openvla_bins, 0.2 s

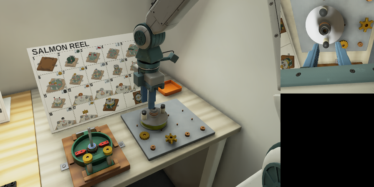R 25 28 663, 0 85 53, 49 46 -74, 35. Base. Camera 1268, -1 -85 -53

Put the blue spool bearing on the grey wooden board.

102 129 105 128 129 127 80 128 128 128
